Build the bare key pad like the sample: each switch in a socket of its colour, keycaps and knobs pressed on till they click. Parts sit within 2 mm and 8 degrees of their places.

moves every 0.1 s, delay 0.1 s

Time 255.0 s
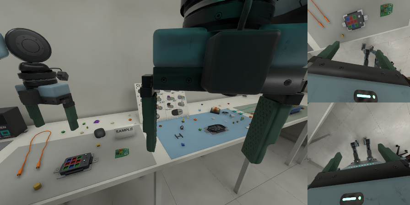C520 R516529278500600501599500486110e587503263 L429548321500600500599500486110e385502258 E508520

hold
R500497500e498505506 L500497500
R500490499e494509513 L500490499e502488497
R500483499501500500500e492506515 L500482499e504479495
R500477500e492494508 L500475500501500500500e505475495
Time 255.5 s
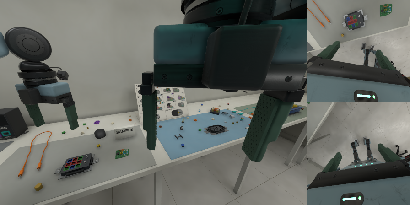C520 R516528279500600501599500486110e586507266 L429547321500600500599500486110e386503258 E508520

R500476500e495483500 L500475500e504476496
R500478499e498479496 L500478500e504477497
R500480500e499480496 L500480500e503479498
R500480501e499480497 L500481500e503480498
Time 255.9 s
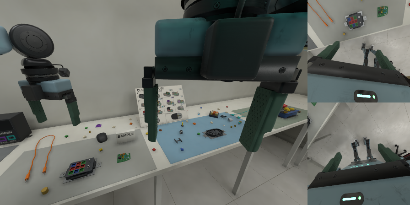C520 R517527281500600502599500486110e584510270 L429545324500600501599500486110e388501259 E508520

R500482501e499481497 L500483500e502480499
R500485501e501483498 L500485501e502480500
R500491501499500500500e502487499 L500491501e501484501
L500498501499500500500
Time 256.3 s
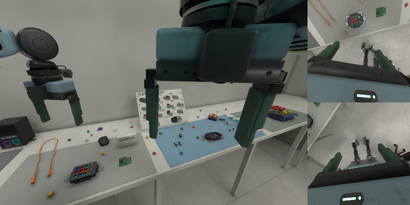C520 R517528283500600502599500486110e584511271 L430547326500600501599500486110e389501261 E508520

R500501501
hold
hold
hold
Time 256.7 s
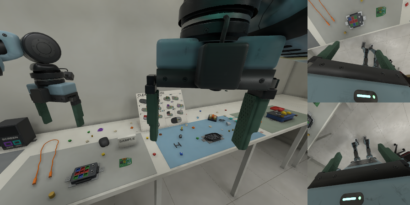C520 R517529284500600501599500486110e585511271 L430548327500600500599500486110e389500261 E508520

hold
L498499500
L495498499501499501500
L491497498501498501500
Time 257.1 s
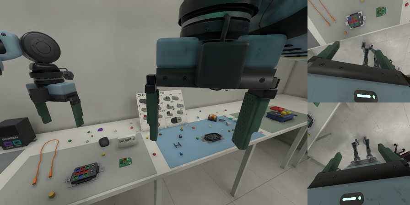C520 R517529284500600501599500486110e584511271 L429548326500600500599500486110e389500261 E508520

L488496496501497501500
L484496495501496501500e494497488
L480495494501496502500e494497486
L477494492502495502500e492498484
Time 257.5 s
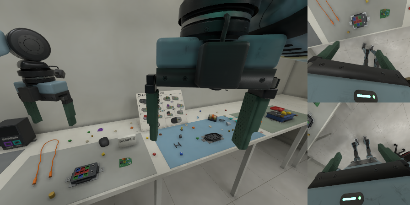C520 R517529284500600501599500486110e584511271 L423546325498600502600502491110e387500258 E508520

L474494491502494502500e490499482
L472494489502493502500e489500481
L470495487501493502500e488502480
L469496485501493502500e487503479
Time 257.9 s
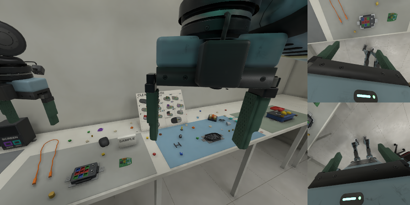C520 R517529284500600501599500486110e584511271 L412544320495600504600505501110e383499250 E508520

L468497484501493501500e486504477
L468498482501492501500e486506476
L468501481501492501500e485509476
L469503480501492500500e485511476
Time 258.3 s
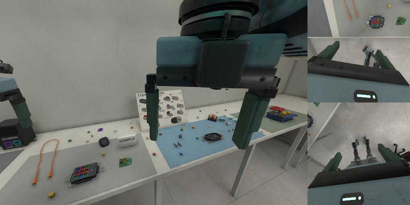C520 R517529284500600501599500486110e584511271 L399543314493600505599506511110e377502240 E508520

L470506479500492499500e485512476
L472508479500493499500e486515477
L474511479500494499500e486517478
L477514479499494498500
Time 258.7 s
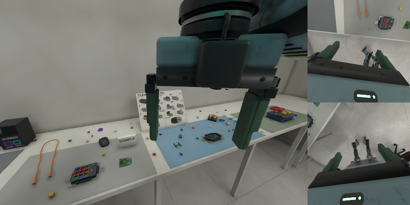C520 R517529284500600501599500486110e584511271 L386545305494600506597505522110e370508229 E508520

L480515481499495498500
L484517483498496498500
L488519484498497497500e488524488
L491520486499497497500e488527490
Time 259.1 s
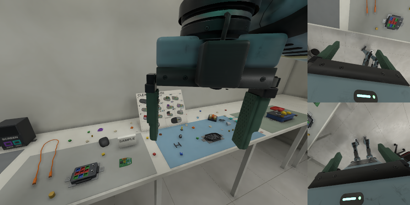C520 R517529284500600501599500486110e584511271 L377552296496600504595502530110e364516221 E508520

L494520489499498497500e490525493
L497520491498500497500e491524496
L500519493498501498500e492524499
L502518495498501498500e493524501
